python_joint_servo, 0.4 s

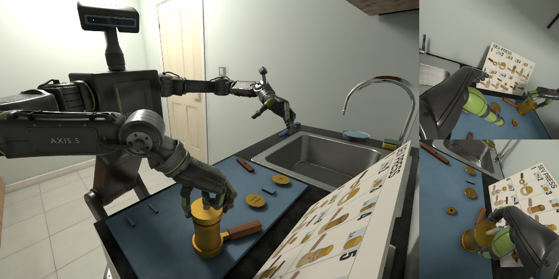R joints 94 53 -97 92 98 -50 -9, 553 -206 120, 0 0 -100, 70 72 0, 64, tips 14 7 125, 24 85 125, 6 85 125, -10 40 59, -21 40 54. L joints 79 58 -77 87 -49 35 -157, 582 169 235, -7 -90 -43, -100 7 0, 96, tips 15 12 123, 21 -106 124, 4 -106 125, -13 -107 122, -28 -104 102. Torso joints 474. Base. Camera 743 -488 420, -49 79 -37, 85 52 -3
right.servo_j([1.640, 0.917, -1.690, 1.597, 1.708, -0.864, -0.163])
right.gripper.move(0.064)
right.move_thumb(0.014, 0.007, 0.125)
right.move_index(0.024, 0.085, 0.125)
right.move_middle(0.006, 0.085, 0.125)
right.move_ring(-0.010, 0.040, 0.059)
right.move_little(-0.021, 0.040, 0.054)
left.servo_j([1.379, 1.016, -1.344, 1.521, -0.851, 0.604, -2.745])
left.gripper.move(0.096)
left.move_thumb(0.015, 0.012, 0.123)
left.move_index(0.021, -0.106, 0.124)
left.move_middle(0.004, -0.106, 0.125)
left.move_ring(-0.013, -0.107, 0.122)
left.move_little(-0.028, -0.104, 0.102)
torso.move(0.474)
base.move(0.000, 0.000, 0.000)

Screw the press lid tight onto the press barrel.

right.servo_j([1.727, 0.884, -1.812, 1.800, 1.143, -0.987, 0.915])
right.gripper.move(0.049)
right.move_thumb(0.019, 0.045, 0.118)
right.move_index(0.022, 0.066, 0.123)
right.move_middle(0.006, 0.068, 0.121)
right.move_ring(-0.010, 0.042, 0.057)
right.move_little(-0.021, 0.041, 0.051)
left.servo_j([1.376, 1.015, -1.344, 1.519, -0.850, 0.603, -2.748])
torso.move(0.475)
